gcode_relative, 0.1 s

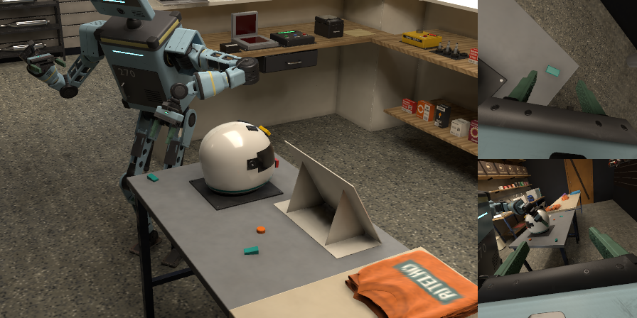R 366 -271 382, 31 95 -7, 95 -31 -2, 110. L 420 348 183, 47 -17 -86, -9 -99 14, 72. Base. Camera 2269 1698 1139, -80 -43 -42, -47 88 0

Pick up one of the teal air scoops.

T2 G91 G1 X5.0 Y-6.1 Z-21.3 A2.1 B-1.4 C-3.2 S72.0
